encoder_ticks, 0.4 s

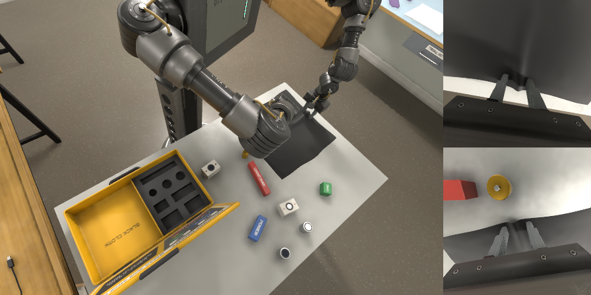R joints 74 -2 -120 93 -62 -18 110, 379 -19 14, 0 0 -100, -97 25 0, 39. L joints 79 36 -126 95 -49 -12 -137, 461 307 14, 0 0 -100, -97 25 0, 38. Torso joints 845. Camera 501 -539 875, -24 41 -88, 77 64 9
2885,2023,686,3110,1344,1843,3297,39,2951,2458,618,3129,1493,1911,487,38,845

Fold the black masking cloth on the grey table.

2882,2025,684,3107,1347,1842,3292,19,2948,2455,617,3120,1495,1918,484,18,845
